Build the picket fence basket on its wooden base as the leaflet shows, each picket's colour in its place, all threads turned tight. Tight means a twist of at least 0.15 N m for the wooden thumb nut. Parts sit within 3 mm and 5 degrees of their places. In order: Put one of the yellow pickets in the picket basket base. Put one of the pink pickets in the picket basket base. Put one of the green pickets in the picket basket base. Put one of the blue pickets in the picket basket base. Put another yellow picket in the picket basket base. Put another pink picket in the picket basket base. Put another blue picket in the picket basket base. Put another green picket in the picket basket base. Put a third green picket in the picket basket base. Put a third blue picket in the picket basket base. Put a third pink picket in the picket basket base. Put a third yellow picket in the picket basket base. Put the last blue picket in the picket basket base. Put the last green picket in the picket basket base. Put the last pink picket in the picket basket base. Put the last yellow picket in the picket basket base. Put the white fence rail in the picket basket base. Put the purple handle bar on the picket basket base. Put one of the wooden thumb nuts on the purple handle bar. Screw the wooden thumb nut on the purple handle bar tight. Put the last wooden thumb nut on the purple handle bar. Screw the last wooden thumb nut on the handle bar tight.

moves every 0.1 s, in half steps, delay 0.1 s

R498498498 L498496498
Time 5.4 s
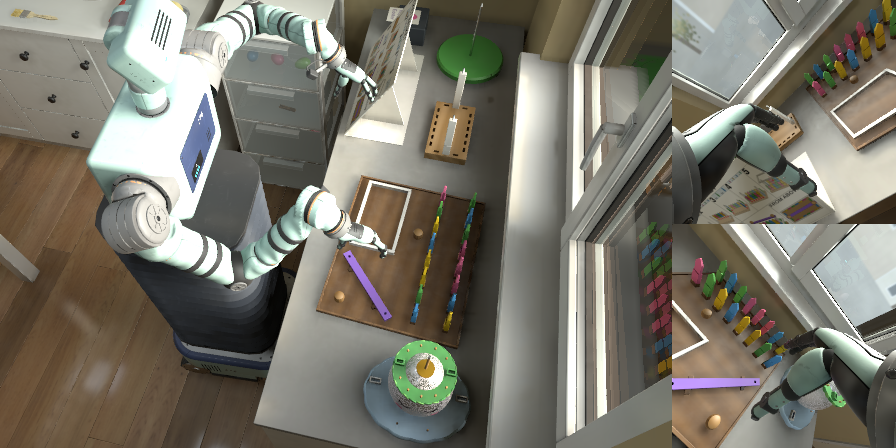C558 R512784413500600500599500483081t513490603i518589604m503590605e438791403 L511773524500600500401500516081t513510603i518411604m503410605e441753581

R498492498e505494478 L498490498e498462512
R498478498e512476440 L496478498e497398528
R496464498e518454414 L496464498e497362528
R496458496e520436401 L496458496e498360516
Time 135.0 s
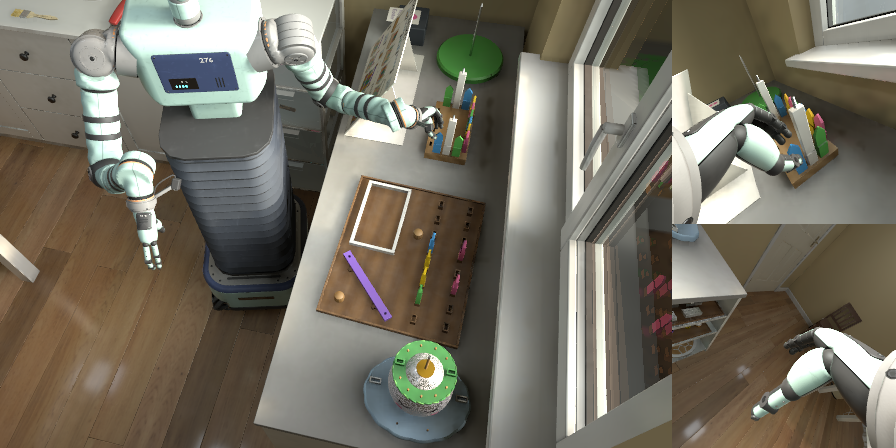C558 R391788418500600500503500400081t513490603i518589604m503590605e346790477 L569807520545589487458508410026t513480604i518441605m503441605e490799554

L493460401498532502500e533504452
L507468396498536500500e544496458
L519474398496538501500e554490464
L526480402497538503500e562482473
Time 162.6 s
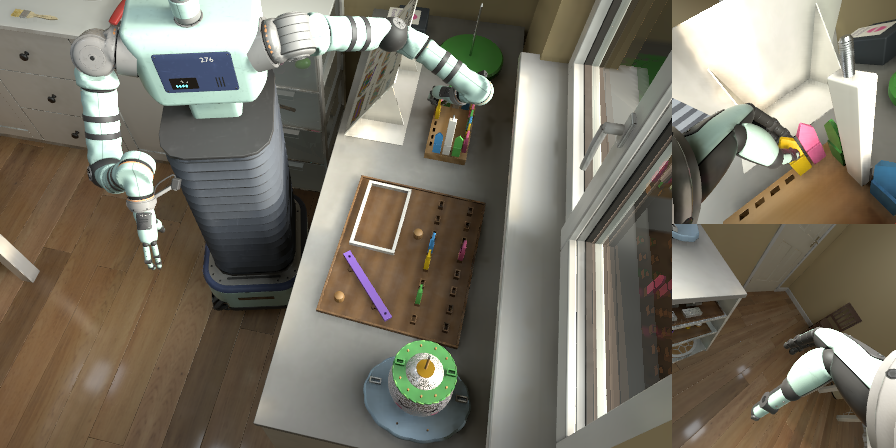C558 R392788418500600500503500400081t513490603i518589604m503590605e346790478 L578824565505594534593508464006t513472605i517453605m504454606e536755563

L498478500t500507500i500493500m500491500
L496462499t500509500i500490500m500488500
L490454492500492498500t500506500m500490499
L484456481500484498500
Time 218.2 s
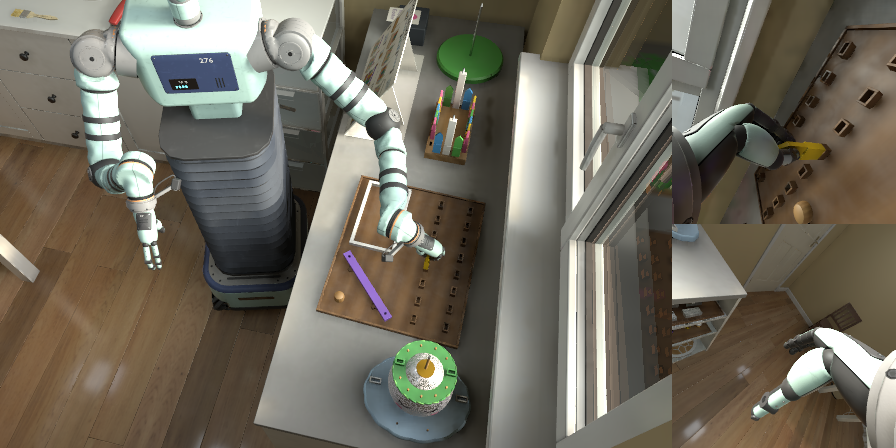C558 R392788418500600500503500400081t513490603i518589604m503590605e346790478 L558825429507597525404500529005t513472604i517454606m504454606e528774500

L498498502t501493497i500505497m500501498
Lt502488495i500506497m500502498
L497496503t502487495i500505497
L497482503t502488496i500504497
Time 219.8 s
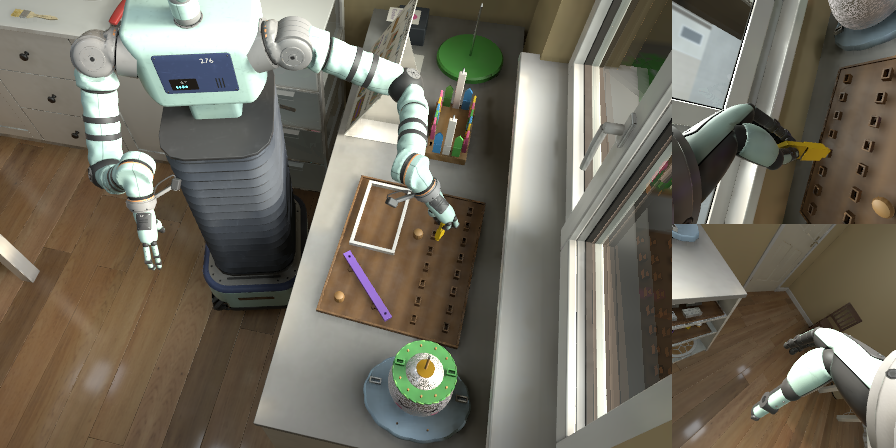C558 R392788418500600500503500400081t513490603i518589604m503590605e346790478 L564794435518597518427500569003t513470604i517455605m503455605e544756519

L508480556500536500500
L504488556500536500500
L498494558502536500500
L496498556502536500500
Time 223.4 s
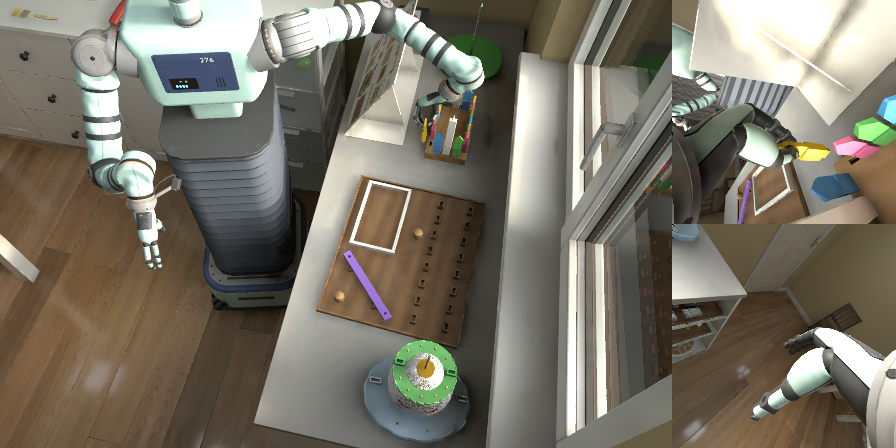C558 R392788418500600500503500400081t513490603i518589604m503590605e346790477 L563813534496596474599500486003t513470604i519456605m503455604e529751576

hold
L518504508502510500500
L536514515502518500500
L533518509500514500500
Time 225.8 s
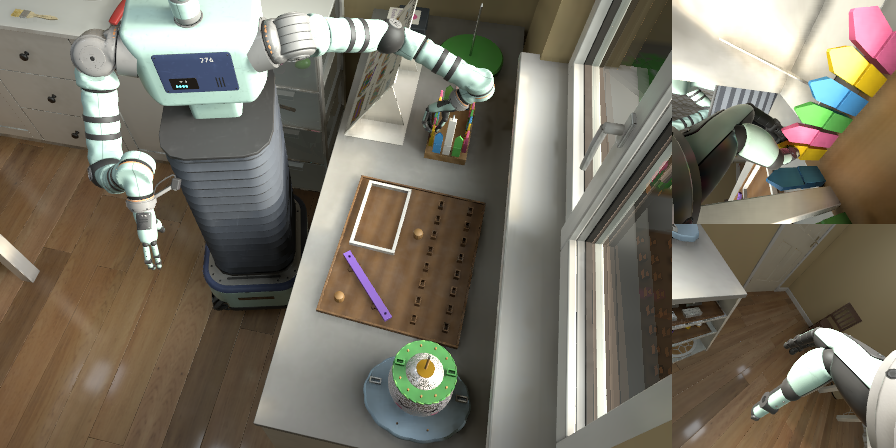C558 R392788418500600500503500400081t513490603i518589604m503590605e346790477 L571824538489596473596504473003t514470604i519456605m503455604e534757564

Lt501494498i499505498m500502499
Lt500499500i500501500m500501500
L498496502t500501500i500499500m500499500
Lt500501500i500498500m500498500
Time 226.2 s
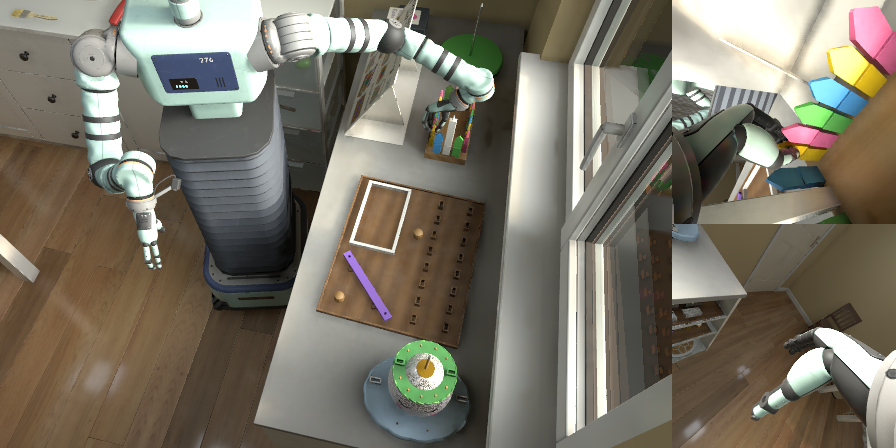C558 R392788418500600500503500400081t513490603i518589604m503590605e346790477 L571824538489596473596504473004t514472604i519455606m503455604e534757564

L498498500498500500500t500502500i500498500m500497500
L498494500t500502500i500497500m500497500
L498478500t500507500i500490500m500491500
L496460501t500508501i500488500m500490501
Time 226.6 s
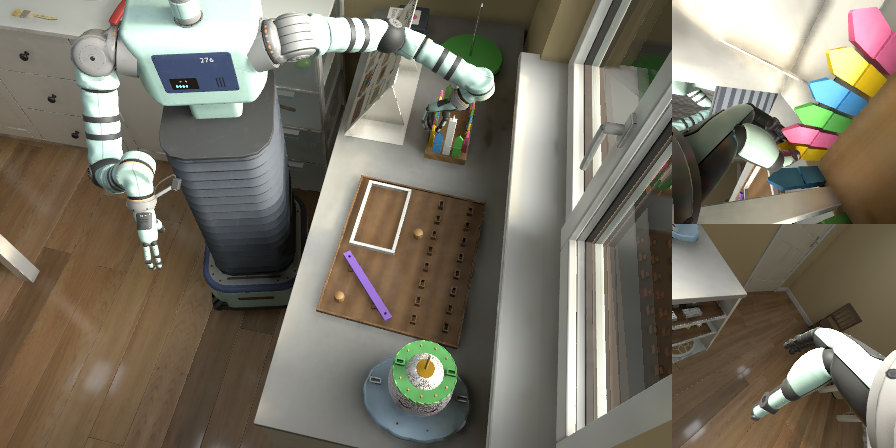C558 R392788418500600500503500400081t513490603i518589604m503590605e346790477 L571823538488595472596504473010t513474604i519452606m503451604e534757564

L487450499502500500500t499505500i499491500
L474448493m500495501e493468532
L449460474504500499500e483480536
L426476452506500499500
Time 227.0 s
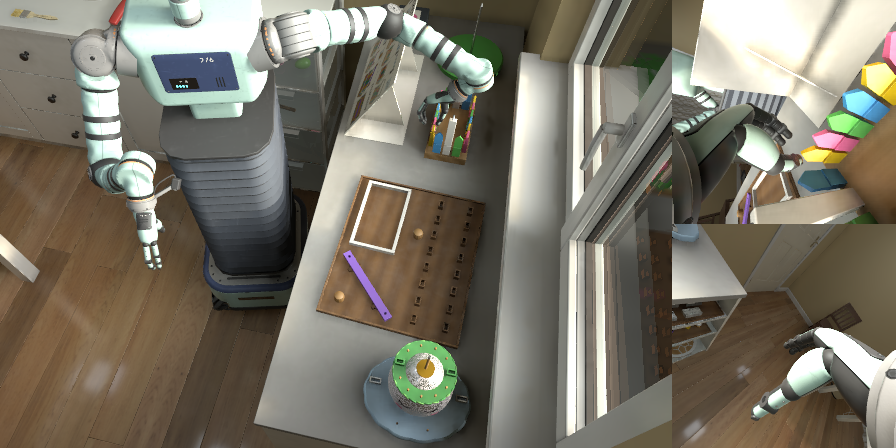C558 R392788418500600500503500400081t513490603i518589604m503590605e346790477 L567813536489596474596503473026t513480604i518442606m503442605e534750570

L413486445508500498500
L407492446508500498500
L405496455506500499500
L407496467504500499500
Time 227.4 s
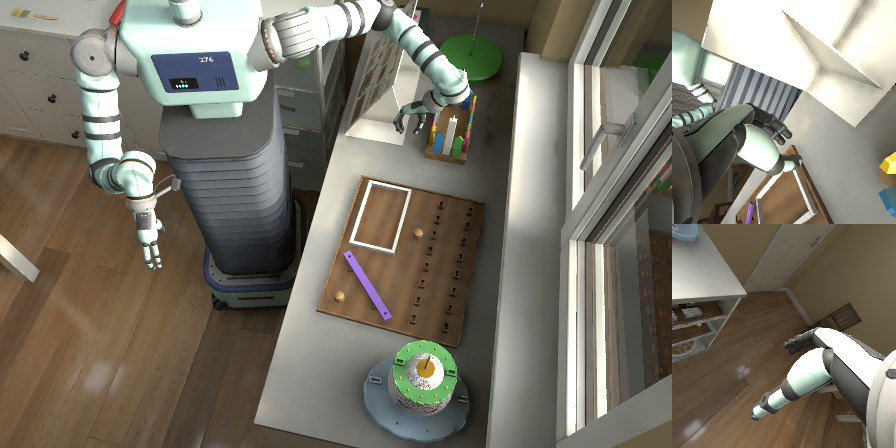C558 R391788418500600500503500400081t513490603i518589604m503590605e346790478 L548811525492598480596502473026t513480604i518442606m503441605e529749577

L426498479502500502500e483514514
L449502490
L472502496
hold
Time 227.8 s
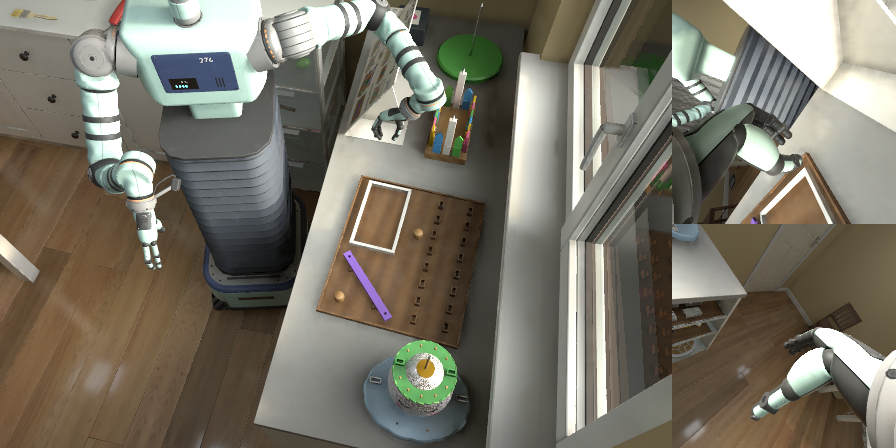C558 R391788418500600500503500400081t513490603i518589604m503590605e346790477 L534811521493598482596502473026t513480604i518442606m503441605e525751580

hold
hold
L498496500
R498488502e500490500 L498488500e508478500
R498472502e498474502 L498474500e515452501
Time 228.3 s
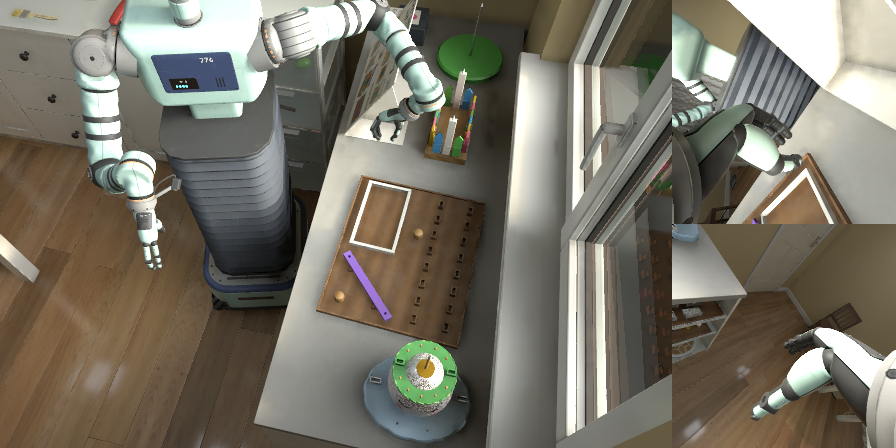C558 R392788418500600500503500400081t513490603i518589604m503590605e346790477 L534811521492598482596503473026t513480604i518442606m503441605e525751580

R498458500e497456503 L498460502e516436501
R497448503e498450502 L498448502e516428501
R497444503e502450502 L498444502e515430501
R498454500e498452502 L498452500e510442500
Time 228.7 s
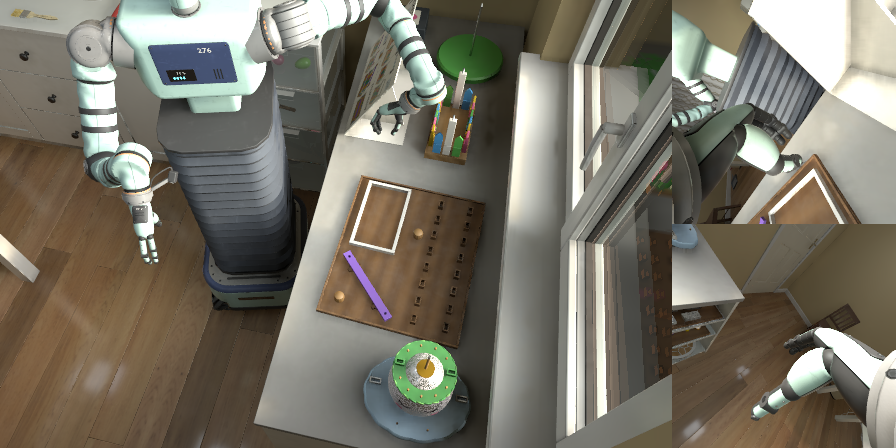C558 R392779418500600500503500400081t513490603i518589604m503590605e346782477 L534803521492598482596503473026t513480604i518442606m503441605e529738580

R498460500e495454503 L498458500e508450500
R498460500e495456503 L498460500e506452501
R498460498e497456503 L498458500e506452499
R498460500e497456503 L498458500e506452499
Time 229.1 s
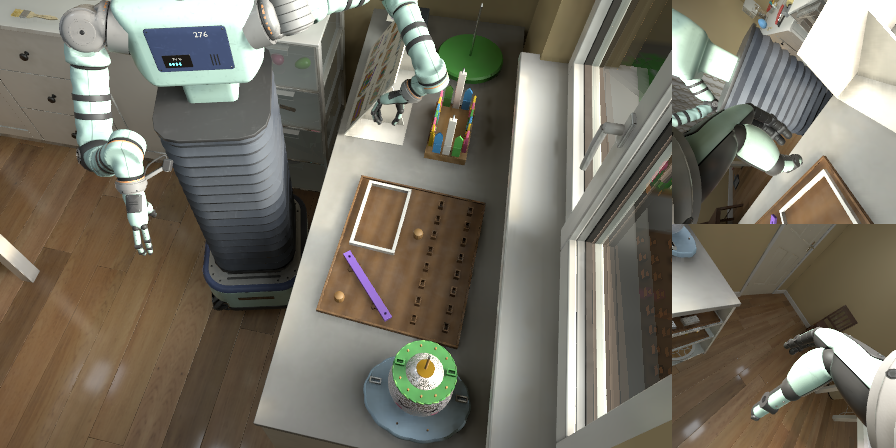C558 R392769418500600500503500400081t513490603i518589604m503590605e346772478 L534794521492598482596503472026t513480604i518442606m503441605e531726580

R498468500e491458506 L498464500e505456497
R498482500e487466507 L498478500e505468497
hold
hold
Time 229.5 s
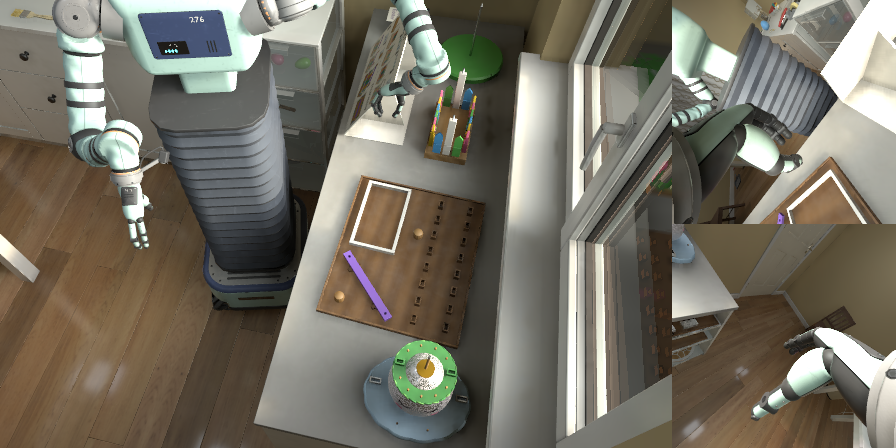C558 R392763418500600500503500400081t513490603i518589604m503590605e344762479 L534787521492598482596503473026t513480604i518442606m503441605e532716580

hold
hold
hold
L490500484502500498500e502516491
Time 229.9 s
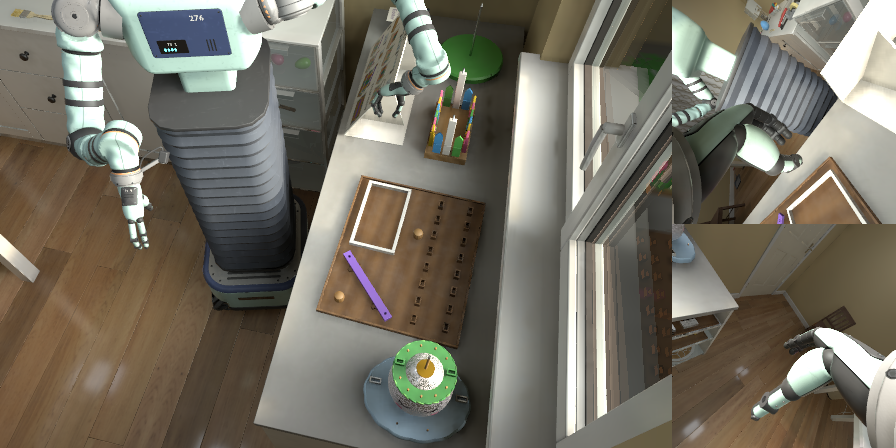C558 R392763418500600500503500400081t513490603i518589604m503590605e344762479 L534787521492598482596503473026t513480604i518442606m503441605e532716580

L480508461e506536478
L471522439503502497500e516544458
L463536422507502496500e525546435
R498498498 L459546415509500496500e524552421
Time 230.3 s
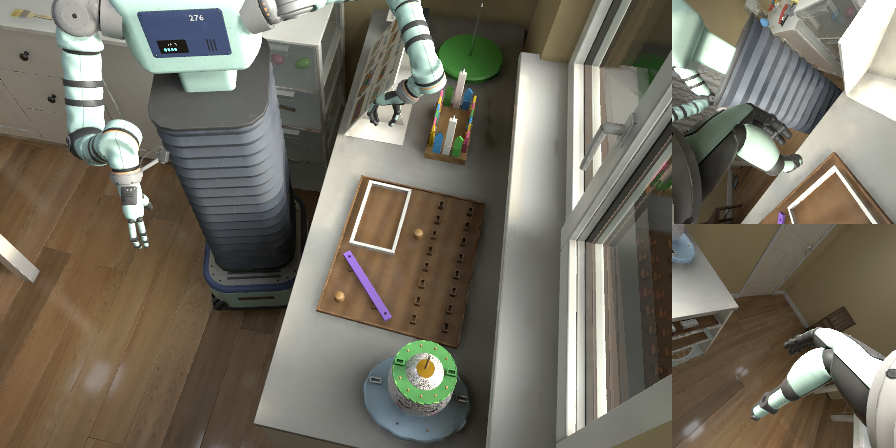C558 R392763418500600500503500400081t513490603i518589604m503590605e344762479 L530790513493598484596502472026t513480604i518442606m503441605e534723574

L459554415509500496500
L463560420511500494500
L463566424511502494500
L467574431509502494500
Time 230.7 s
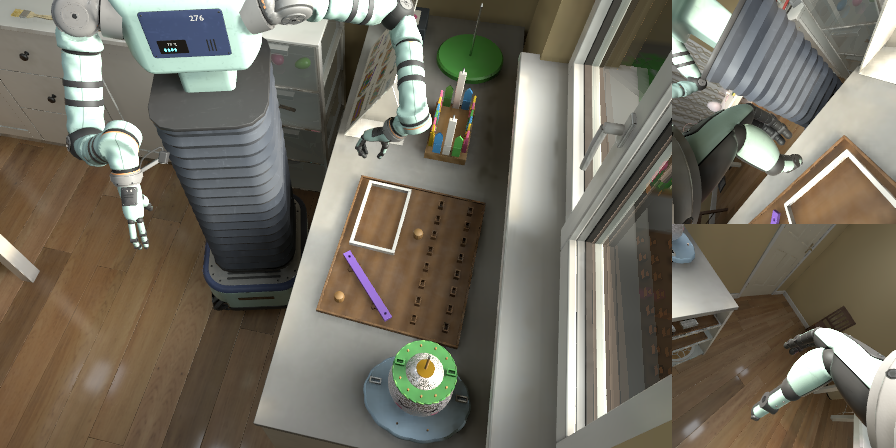C558 R392763418500600500503500400081t513490603i518589604m503590605e344762479 L523801497496600491596502471026t513480604i518442606m503441605e538735555

L471582439507500494500
L476584452505500495500
L482582465
L488566480500500498500e460548466
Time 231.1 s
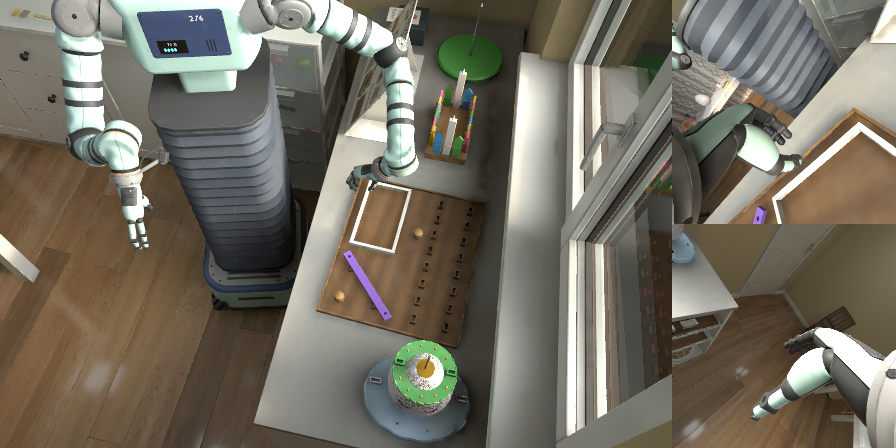C558 R392763418500600500503500400081t513490603i518589604m503590605e344762479 L516822481500600500596500470026t513480604i518442606m503441605e533750537

L492544491
L496520499
L496504501
hold
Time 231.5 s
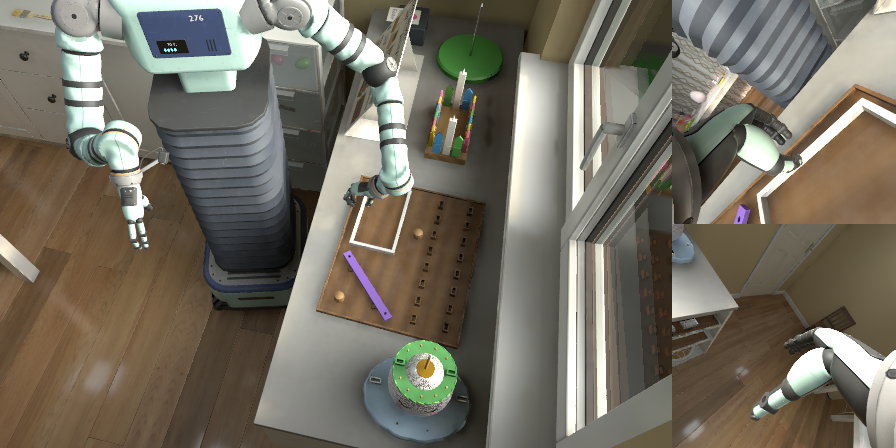C558 R392763418500600500503500400081t513490603i518589604m503590605e344762479 L514833477500600500595500470026t513480604i518442606m503441605e527757531

hold
L500514500t500498501i500504500m500503500
L500530500500498500500t500496501i500506500m500506500
L498532500t500495500i500506500
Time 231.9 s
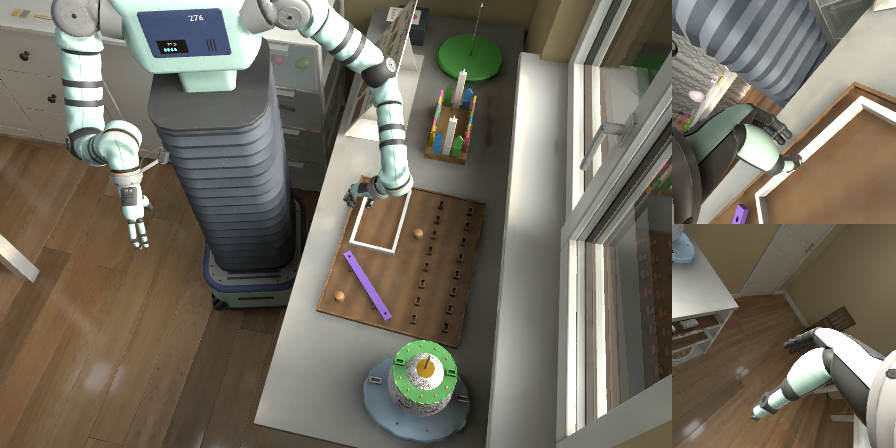C558 R392763418500600500503500400081t513490603i518589604m503590605e344762479 L514835477500600500596500470025t513479604i518442606m503442606e526758530

L498528500t500494500i500506500m500506500
L497514503t500494500i500506500m500506500
L498500502t500495500i500506500m500506500
L498498502t500494500i500507500m500506500
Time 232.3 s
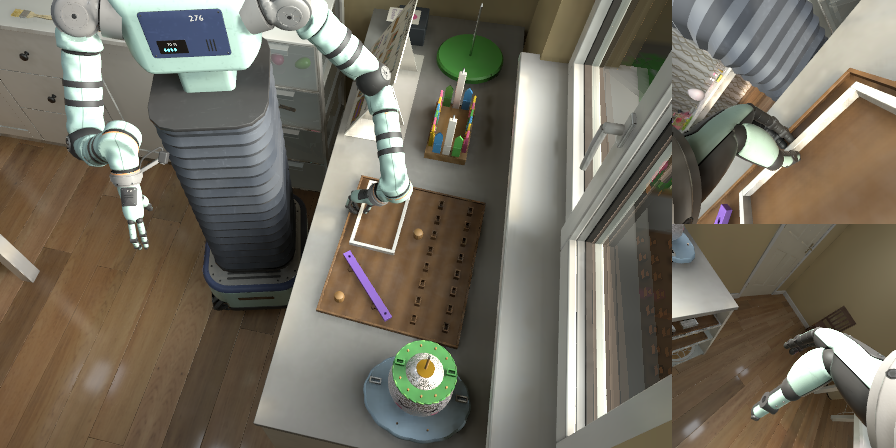C558 R392763418500600500503500400081t513490603i518589604m503590605e344762479 L514841477500600500596500471012t513473605i518450606m503449606e523761528

Lt500500499i500507499m500506499
Lt500495498i500504498m501502499
Lt501488496i499507497m501503498
Lt502480493i499509496m501503498
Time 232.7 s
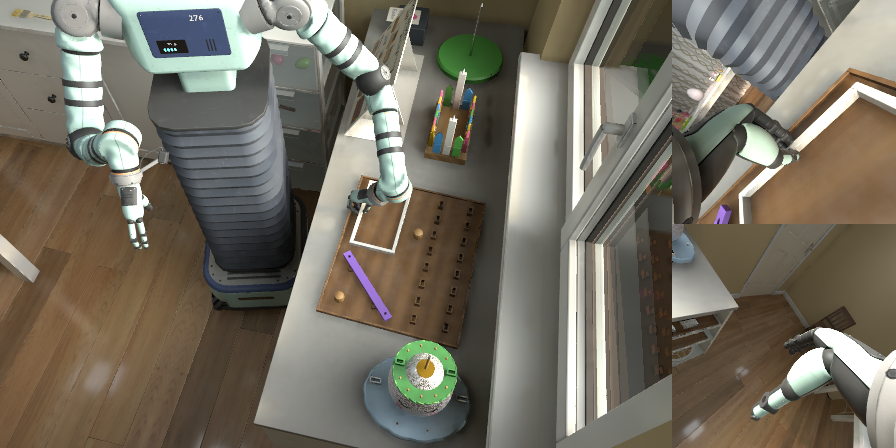C558 R392763418500600500503500400081t513490603i518589604m503590605e344762479 L514841477500600500596500471006t512473605i518455606m503454606e522761528

Lt502480493i499511495m500505498
Li499512495m500506497
L498494502
L498484502
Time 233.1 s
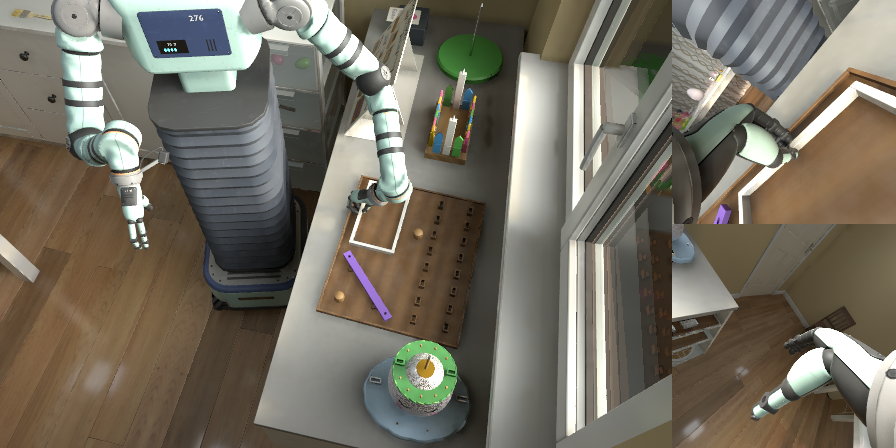C558 R392763418500600500503500400081t513490603i518589604m503590605e344762479 L514841477500600500596500471004t513470604i518454606m503453605e523761528

L498472500
L498468500
L498470502
L500480502
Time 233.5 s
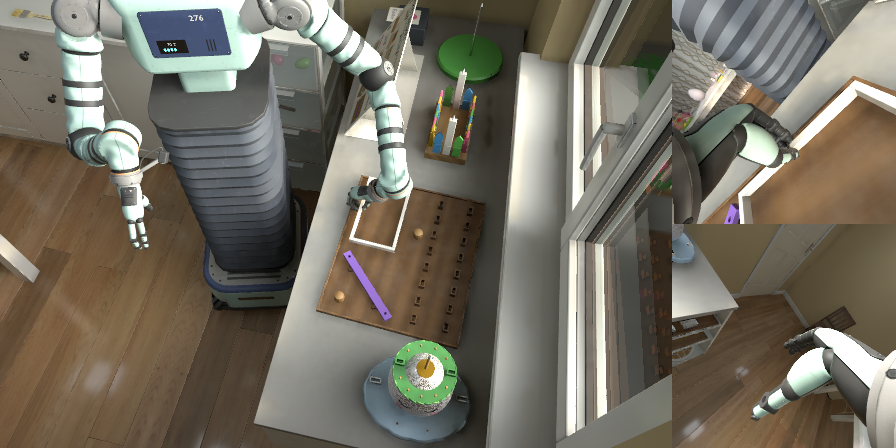C558 R392763418500600500503500400081t513490603i518589604m503590605e344762479 L514836477500600500596500471004t513470605i518454606m503453605e525759530

hold
hold
hold
L496476501500494500500
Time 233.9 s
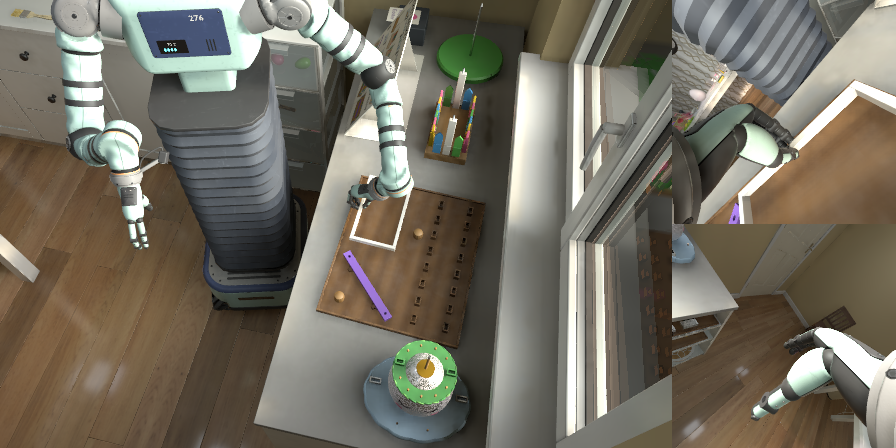C558 R392763418500600500503500400081t513490603i518589604m503590605e344762479 L514835477500600500596500471004t513470605i518454606m503453605e526758530

L498450502500488500500
L503426503500478500500
L505410505500470500500
L508404507500466500500
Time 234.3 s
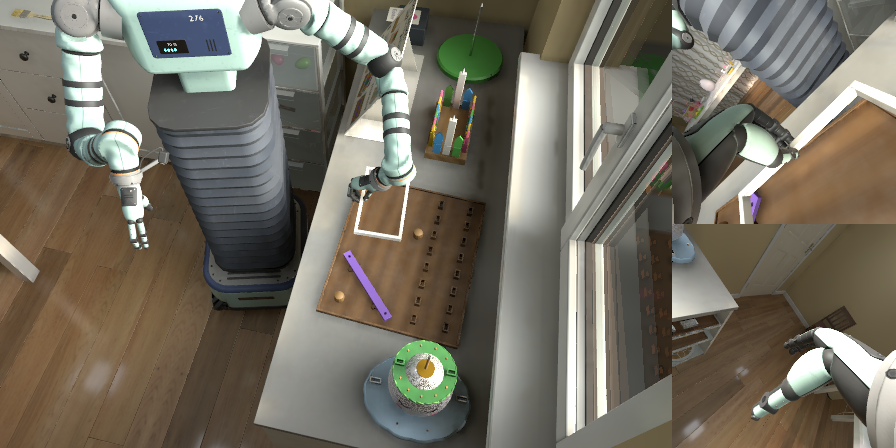C558 R392763418500600500503500400081t513490603i518589604m503590605e344762479 L515823477501600500599499484004t513470605i518454606m503453605e530753535

L509404506500462500500e529452549
L513408505500462500500
L517414504500462500500
L519418504500462500500
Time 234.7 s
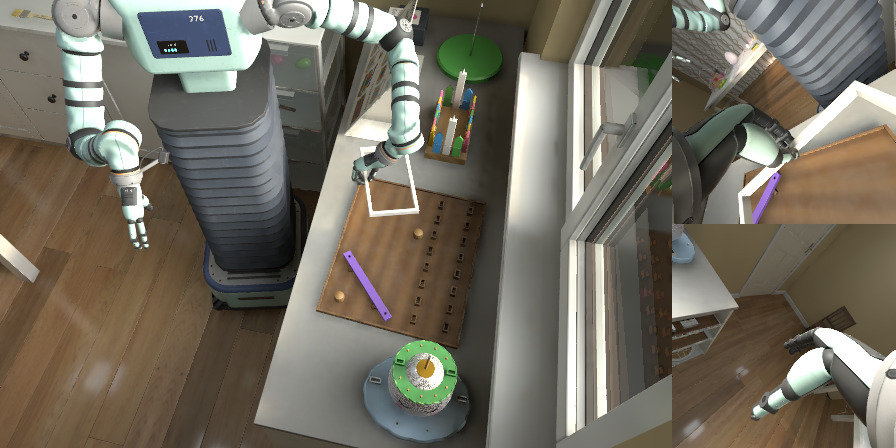C558 R392763418500600500503500400081t513490603i518589604m503590605e344762479 L518802478502600500599498512004t513470605i518454606m503453605e537742546

L524420505500462500500
L526424507498462500500
L528428506498462500500
L532432506500462500500
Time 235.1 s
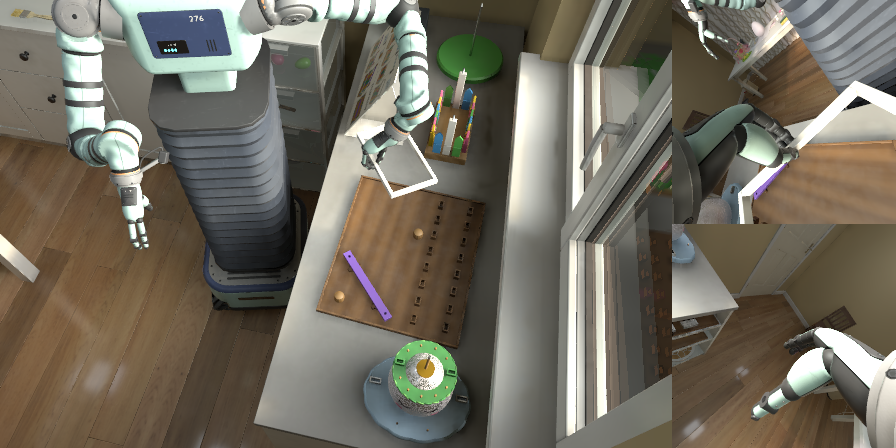C558 R392763418500600500503500400081t513490603i518589604m503590605e344762479 L523786479502600500592498540004t513470605i518454606m503454605e540730556

L536434505500462500500
L538438504500462500500e495474532
L540442504500462498500
L542446505500462498500
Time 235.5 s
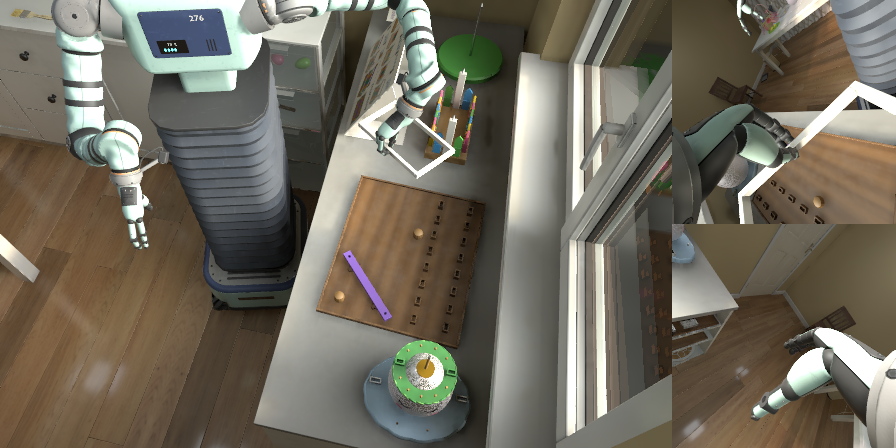C558 R392763418500600500503500400081t513490603i518589604m503590605e344762479 L532772480502600500576498565004t513470605i518454606m503454605e540722563

L544450507498464498500
L548452506498464498500
L551456508500462500500
L553462509500462500500e491502516
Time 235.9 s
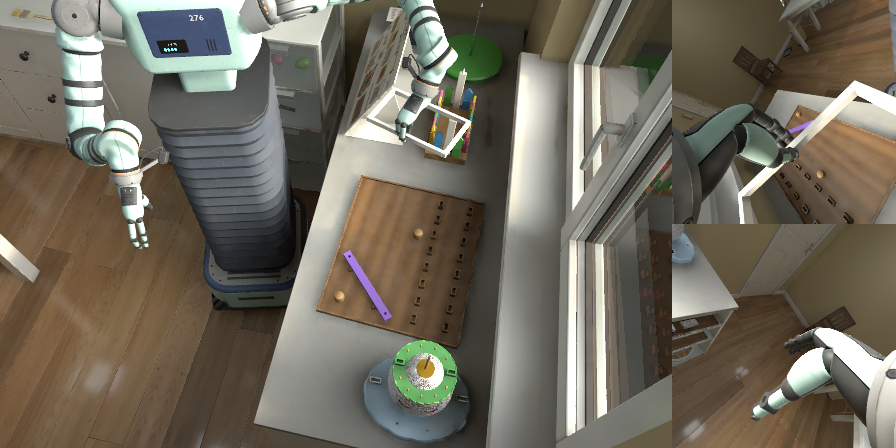C558 R392763418500600500503500400081t513490603i518589604m503590605e344762479 L541763481503600500558499582004t513470605i518454606m503454605e539717569

L555468511500462498500e489512517
L556472515500462498500e491508514
L557476517500464498500e491518508
L557482519500464498500e491516508
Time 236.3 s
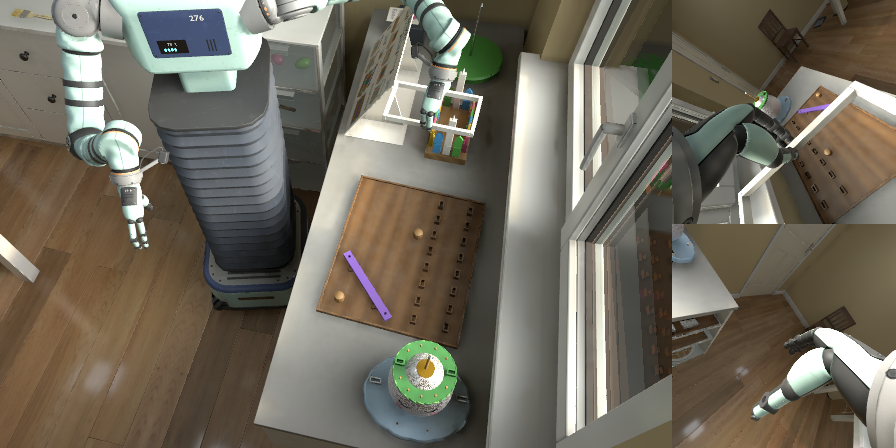C558 R392763418500600500503500400081t513490603i518589604m503590605e344762479 L556755484502600500528499596004t513470605i518454606m503454605e537717572

L558488522500462500500
L557492529498462500500e490506512
L556496531500464498500e488524509
L554502533500462498500e488524509
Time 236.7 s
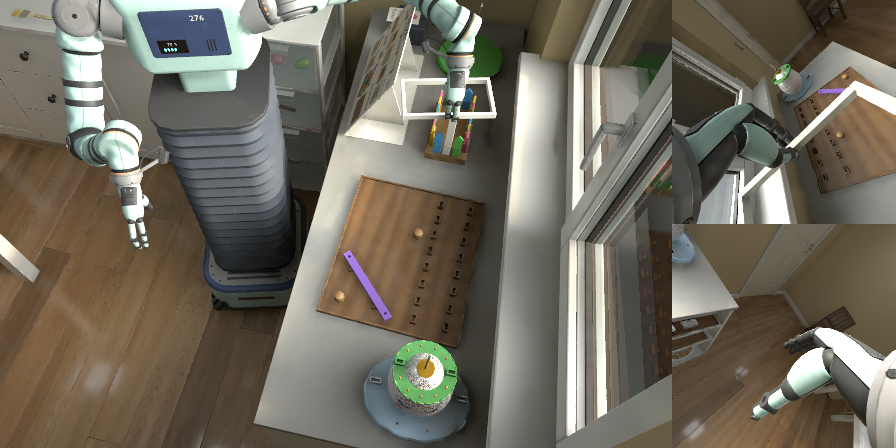C558 R392763418500600500503500400081t513490603i518589604m503590605e344762479 L569753489502600500499500600004t513470605i518454606m503454605e535719574

L551506538500462498500e487510515
L548510543500464500500e487508515
L546512545500462500500
L543514548500462500500
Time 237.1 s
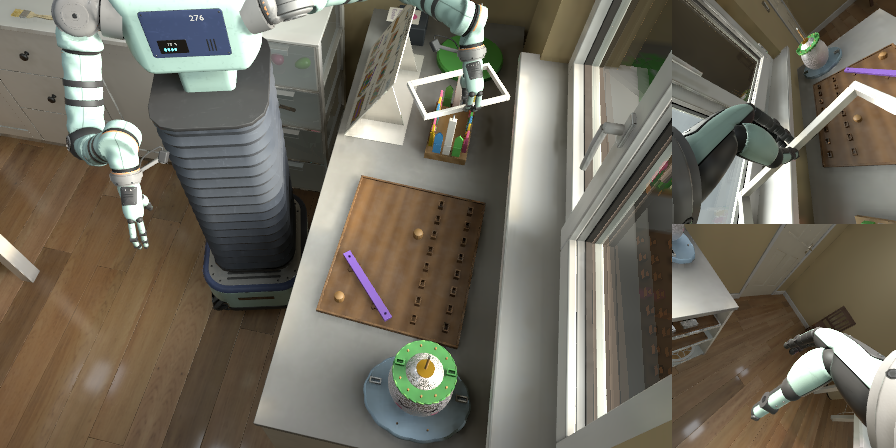C558 R392763418500600500503500400081t513490603i518589604m503590605e344762479 L581756498501600500471500596004t513470605i518454606m503454605e532723577

L540516553500464498500e482522512
L538520555500462498500e477538509
L534524556500462500500e479530508
L531526559502462500500e480520512
